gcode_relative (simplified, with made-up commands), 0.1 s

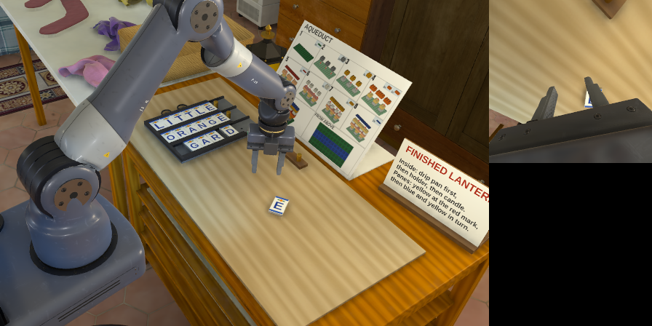R 558 -48 74, -1 0 -100, 70 -71 -1, 51. Base. Camera -182 -664 878, 56 53 -64, 72 -69 6

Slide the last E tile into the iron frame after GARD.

G91 G1 X-7.2 Y-20.2 Z-2.5 A0.0 B0.2 C-3.7 S51.1
